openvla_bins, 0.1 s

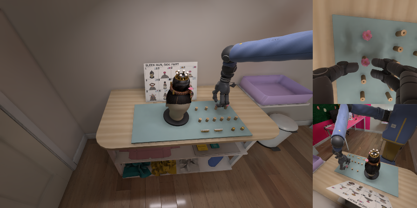R 442 -4 894, 2 81 59, 6 58 -81, 29, tips 0 -26 158, 15 25 160, -15 25 160. Base. Camera 657, 0 -75 -66

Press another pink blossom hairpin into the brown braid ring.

128 128 128 128 128 128 48 128 128 128 128 128 128 128 128 128 128 128 128
